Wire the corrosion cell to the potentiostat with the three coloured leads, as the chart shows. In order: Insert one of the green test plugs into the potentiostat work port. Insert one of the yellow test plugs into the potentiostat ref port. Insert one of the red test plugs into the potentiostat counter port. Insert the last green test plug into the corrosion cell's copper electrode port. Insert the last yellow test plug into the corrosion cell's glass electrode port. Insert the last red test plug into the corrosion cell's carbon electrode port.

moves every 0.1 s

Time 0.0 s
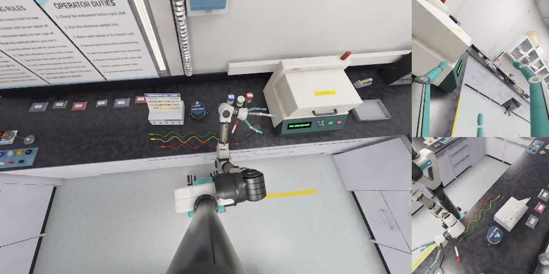C569 R600702358597515483487477404175t500404700i583548700m417548700e528739291

R499499499
B499504500
B497515500
B494529500
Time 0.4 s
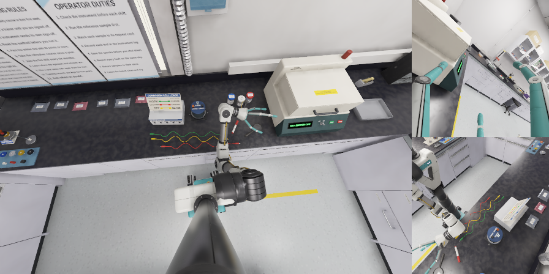C569 R598703358597515483487476404175t500404700i583548700m417548700e525739291

B491543500
B489553500
R492495497 B488559500
B488559500
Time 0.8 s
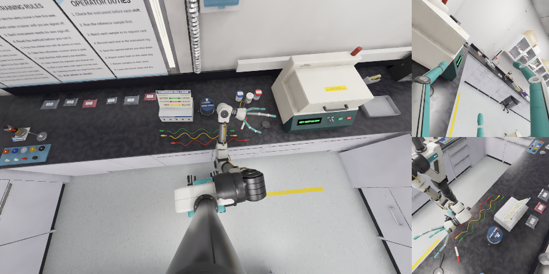C569 R597701358598515483487477404175t500404700i583548700m417548700e528739292

B488555500
B489548500
B492538500
B495525500
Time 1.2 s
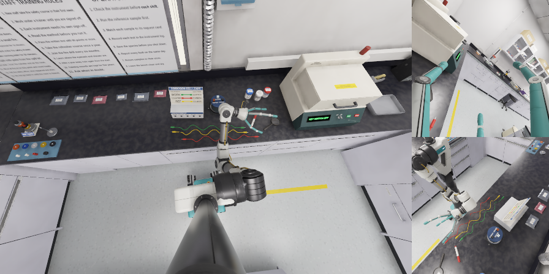C569 R603701359598514483487477404175t500404700i583548700m417548700e533739293

B498510500
hold
hold
hold
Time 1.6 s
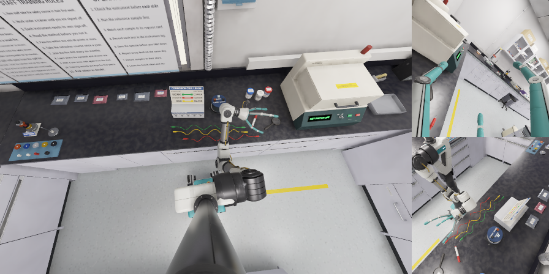C569 R602702358597515483487476404175t500404700i583548700m417548700e530739291

hold
hold
hold
hold
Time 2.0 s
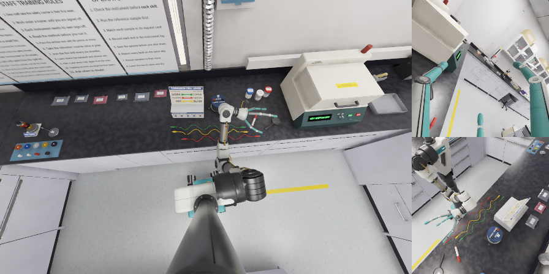C569 R600702358597515483487477404175t500404700i583548700m417548700e528739291

hold
hold
hold
Rt500508500i493496500m507496500
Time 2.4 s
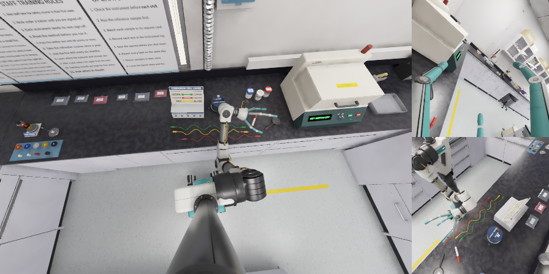C569 R601702358597515483487477404175t500404700i583548700m417548700e528739291

Rt500521504i480489505m520489505
Rt500536507i468482507m532482507
Rt500536505i468482505m532482505
Rt500537501i468481501m532481501
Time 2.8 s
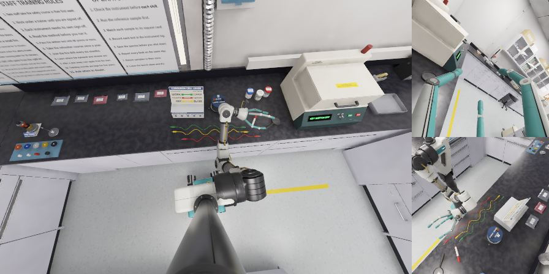C569 R601702358597515483487477404095t500447706i546527706m454527706e528739291

Rt500536497i472484498m528484498
Rt500536494i478487496m522487496
Rt500534491i484491495m516491495
Rt500533488i491495495m509495495
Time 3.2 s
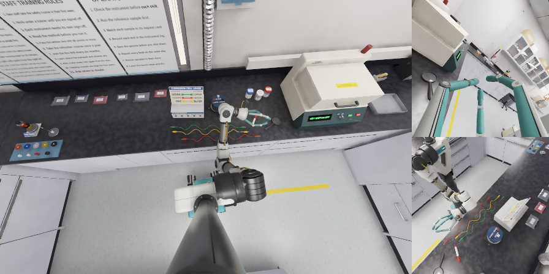C569 R601702358597515483487477404018t500495698i518511701m482511701e528739291

Rt500532485
Rt500530483
Rt500528480
Rt500525478
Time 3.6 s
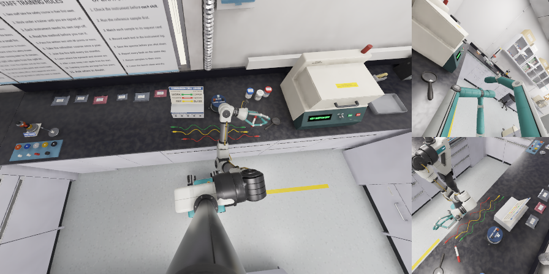C569 R601702358597515483487477404036t500537673i515509699m484509699e528739291

Rt500521478
Rt500513485
R498498498
R497497497
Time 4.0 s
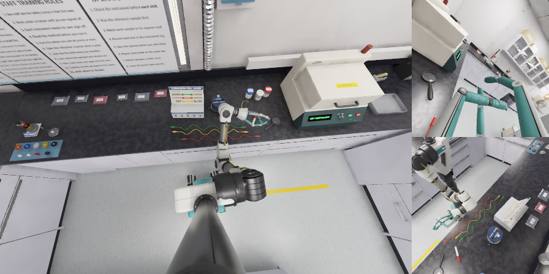C569 R600702358597515483487477404047t500553655i516509699m484509699e528739291

hold
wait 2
R499498499
R498493500500501498500
R498486501499501495500
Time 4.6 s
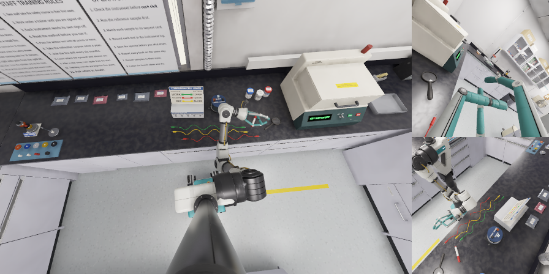C569 R600701358598514483487477404047t500554655i515509699m484509699e528739291

R497474502499503490500
R496462504499504485500e501493514
R492451505499506481500e496490518
R488446505499507479500
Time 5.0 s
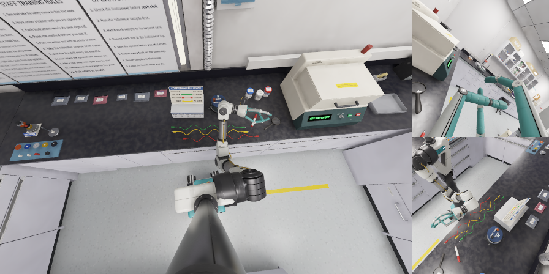C569 R599689359598499479479478405047t500554655i516509699m484509699e528737295

R484443504499507478500
R482443502500507477500
R478444501500507477500
R475445500501507477500e518492519
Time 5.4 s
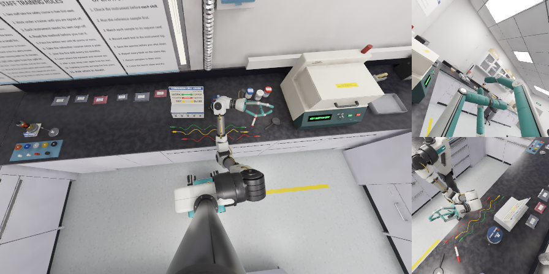C569 R593667360592473470466485407047t500554655i516509699m485509699e530734302

R471447499501507477500e519492519
R468448498502507477500e519491518
R464451497502507477500e517490517
R461453496503507477500e516490517
